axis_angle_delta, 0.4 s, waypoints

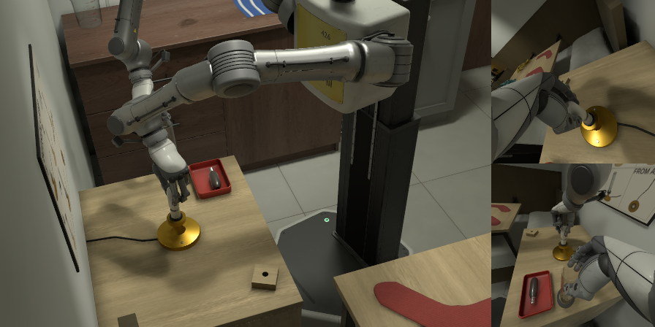R 522 -188 188, -32 34 -88, 73 68 0, 34, tips 14 25 134, 26 75 135, 7 75 135, -11 46 61. L 609 37 147, -1 0 -100, 19 -98 0, 20, tips 15 -32 134, 25 -69 135, 6 -67 134, -11 -46 60. Base. Camera 984 1162 1228, -36 -68 -64, -86 50 -5

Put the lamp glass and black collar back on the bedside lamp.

right position: 0.0 0.0 0.0; gripper: 2.0; thumb: -0.1 2.2 -0.6; index: -0.1 -1.0 -0.2; middle: 0.0 -1.0 -0.3; ring: 0.0 -0.1 0.0
left position: 0.1 0.1 0.0; rotation: 0.21 -0.08 -0.97 0.4; gripper: 2.4; thumb: 0.0 0.2 0.0; index: 0.0 -0.3 0.0; middle: 0.0 -0.3 0.0; ring: 0.0 0.1 0.1
base: 0.0 0.0 0.0
